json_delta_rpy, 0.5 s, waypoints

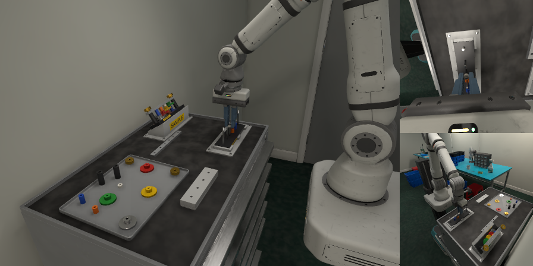R 450 -76 66, 0 0 -100, 100 -3 0, 11. Base. Camera 207 726 457, 36 -81 -46, -92 -40 -2

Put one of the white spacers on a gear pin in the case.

{"arm": {"position": {"x": 0.1, "y": 0.3, "z": -12.8}, "grip": 0.00}, "base": {"forward": 0.3, "left": 0.0, "turn_left": 0.0}}
